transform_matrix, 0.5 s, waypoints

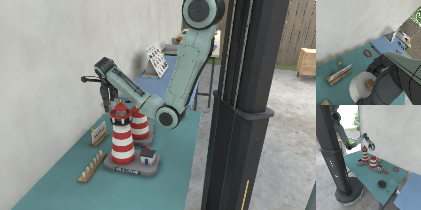R 363 -398 280, 0 1 -100, -28 -96 -1, 72, tips 20 9 149, 31 100 150, 8 101 150, -13 52 68. Base. Camera 475 758 810, -28 -86 -42, -95 30 1
matrix: 0.961 -0.277 0.001 0.363 -0.277 -0.961 0.005 -0.398 0.000 -0.005 -1.000 0.280; gripper: 0.072; thumb: 0.020 0.009 0.149; index: 0.031 0.100 0.150; middle: 0.008 0.101 0.150; ring: -0.013 0.052 0.068
base: 0.000 0.000 0.000

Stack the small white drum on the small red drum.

matrix: 0.940 -0.341 -0.001 0.199 -0.341 -0.940 -0.001 -0.475 0.000 0.001 -1.000 0.301; gripper: 0.057; thumb: 0.020 0.029 0.148; index: 0.030 0.089 0.150; middle: 0.008 0.093 0.149; ring: -0.013 0.051 0.068
